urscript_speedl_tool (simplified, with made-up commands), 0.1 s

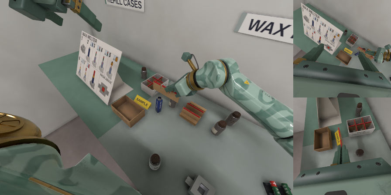R 94 339 373, -51 71 49, 69 -1 73, 2. L -177 84 341, 21 70 68, 95 2 -32, 110. Base. Camera 1364, 0 73 69, 100 0 0

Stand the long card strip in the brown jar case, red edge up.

right: speedl(in_tool([0.094, -0.169, 0.129, 0.00, 0.00, 0.00]), a=5)
right: rq_move(255)
left: speedl(in_tool([0.000, 0.000, 0.000, 0.00, 0.00, 0.00]), a=5)
left: rq_move(0)
set_base([0.000, 0.000, 0.00])
